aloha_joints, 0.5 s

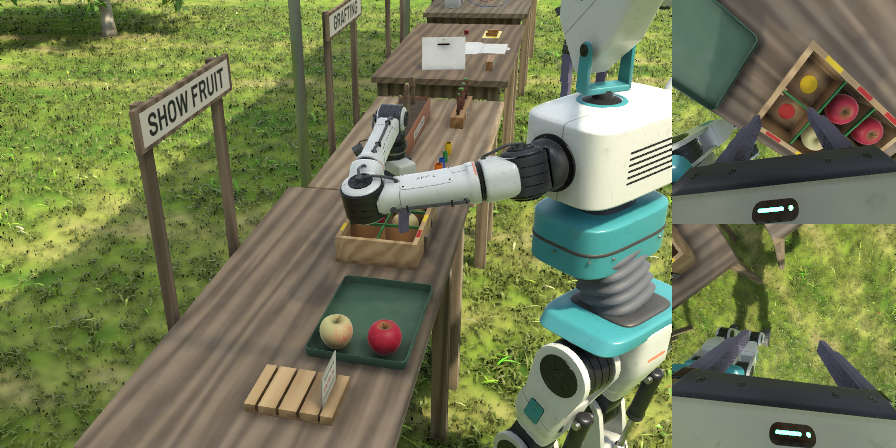R joints -10 132 27 103 -47 92 -152, 377 -341 326, 0 0 -100, 0 -100 0, 128. L joints 73 53 -66 110 84 -103 -42, 435 257 111, 1 0 -100, 100 -9 1, 86. Torso joints 379. Base. Camera -846 1275 926, 74 -50 -45, -57 -82 -4
[1.274, 0.933, -1.145, 1.915, 1.458, -1.798, -0.731, 0.67, -0.175, 2.299, 0.478, 1.791, -0.822, 1.607, -2.661, 1.00, 0.379, 0.000, 0.000, 0.000]

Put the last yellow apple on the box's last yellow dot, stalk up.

[1.172, 1.383, -1.099, 2.106, 1.546, -1.679, -0.960, 0.67, -0.175, 2.297, 0.477, 1.795, -0.824, 1.603, -2.659, 1.00, 0.381, 0.000, 0.000, 0.000]
